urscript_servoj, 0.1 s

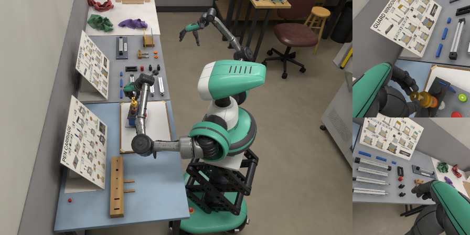R joints 126 93 -71 105 -87 97 -168, 404 -459 329, 0 1 -100, 100 0 0, 96, tips 15 -12 123, 21 106 124, 4 106 125, -13 107 122, -28 104 102. L joints 87 23 -59 101 49 -95 51, 554 1 185, 2 0 -100, -98 21 -2, 14, tips 15 -32 124, 24 -60 126, 6 -61 125, -10 -43 56, -22 -42 51. Torso joints 199. Base. Camera -44 1011 1286, 21 -65 -73, -92 -38 6
servoj([2.1915, 1.6292, -1.2306, 1.8346, -1.5172, 1.7009, -2.9269]) # right
rq_move(0) # right
set_thumb([0.015, -0.012, 0.123]) # right
set_index([0.021, 0.106, 0.124]) # right
set_middle([0.004, 0.106, 0.125]) # right
set_ring([-0.013, 0.107, 0.122]) # right
set_little([-0.028, 0.104, 0.102]) # right
servoj([1.5187, 0.3937, -1.0270, 1.7573, 0.8572, -1.6652, 0.8865]) # left
rq_move(218) # left
set_thumb([0.015, -0.032, 0.124]) # left
set_index([0.024, -0.060, 0.126]) # left
set_middle([0.006, -0.061, 0.125]) # left
set_ring([-0.010, -0.043, 0.056]) # left
set_little([-0.022, -0.042, 0.051]) # left
set_torso([0.199])
set_base([0.000, 0.000, 0.0000])

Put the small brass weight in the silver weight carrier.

servoj([1.5111, 0.3937, -1.0316, 1.7595, 0.8510, -1.6597, 0.8895]) # left
rq_move(255) # left
set_thumb([0.017, -0.043, 0.121]) # left
set_index([0.023, -0.053, 0.124]) # left
set_middle([0.006, -0.056, 0.123]) # left
set_ring([-0.011, -0.042, 0.056]) # left
set_base([0.000, 0.000, 0.0001])
